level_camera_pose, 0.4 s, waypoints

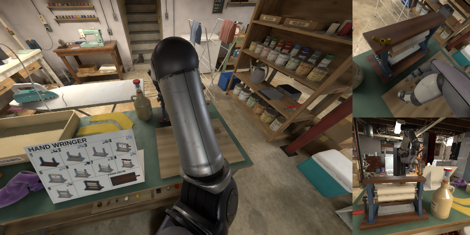R -83 422 550, -46 88 9, 80 37 47, 17, tips 13 19 104, 13 60 105, 6 37 62, -8 34 55. Base. Head -56 46. Camera 682, 0 72 70, 100 0 0
R479606387454588509580537547017t500500500i500500500m500500500r500500500 B500500500 E500500

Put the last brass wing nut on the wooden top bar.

R487616366462592509592538497018i500499500
